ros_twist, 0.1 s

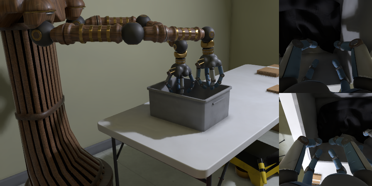R 924 -48 939, 9 1 -100, -15 99 0, 40, tips 0 -30 179, 30 0 179, 0 30 179, -30 0 179. L 757 93 865, -2 10 -99, -99 -14 1, 83, tips 0 52 179, 50 0 179, 0 -51 179, -51 0 179. Camera 749 -1613 1424, -13 94 -32, 99 12 -5

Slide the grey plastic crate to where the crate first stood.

right_twist: {linear: {x: -0.115, y: -0.137, z: 0.101}, angular: {x: 0.01, y: 0.07, z: 0.01}}
right_gripper: {position: 0.040}
right_thumb: {thumb_x: 0.000, thumb_y: 0.000, thumb_z: 0.000}
right_index: {index_x: 0.000, index_y: 0.000, index_z: 0.000}
right_middle: {middle_x: 0.000, middle_y: 0.000, middle_z: 0.000}
right_ring: {ring_x: 0.000, ring_y: 0.000, ring_z: 0.000}
left_twist: {linear: {x: 0.034, y: -0.048, z: 0.012}, angular: {x: -0.15, y: -0.10, z: 0.00}}
left_gripper: {position: 0.100}
left_thumb: {thumb_x: 0.000, thumb_y: 0.000, thumb_z: 0.000}
left_index: {index_x: 0.000, index_y: 0.000, index_z: 0.000}
left_middle: {middle_x: 0.000, middle_y: 0.000, middle_z: 0.000}
left_ring: {ring_x: 0.000, ring_y: 0.000, ring_z: 0.000}
